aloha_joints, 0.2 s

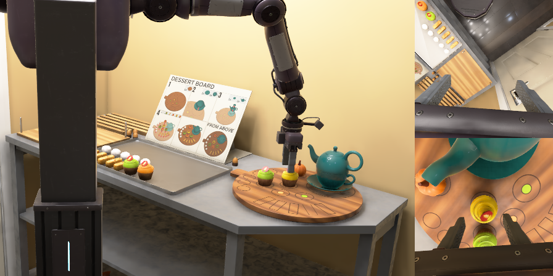R joints 20 93 -84 71 -27 20 -6, 184 -678 92, 0 0 -100, -100 5 0, 64. L joints 150 19 -138 83 -81 57 134, 513 188 591, 0 0 -100, 0 100 0, 110. Torso joints 909. Base. Camera -1384 -116 665, 94 -17 -29, -16 -99 5
[2.613, 0.325, -2.406, 1.448, -1.408, 0.988, 2.343, 1.00, 0.345, 1.624, -1.472, 1.245, -0.470, 0.341, -0.110, 0.58, 0.909, 0.000, 0.000, 0.000]

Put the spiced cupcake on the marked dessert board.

[2.611, 0.324, -2.407, 1.446, -1.408, 0.989, 2.342, 1.00, 0.367, 1.724, -1.441, 1.449, -0.510, 0.266, -0.061, 0.63, 0.908, 0.000, 0.000, 0.000]
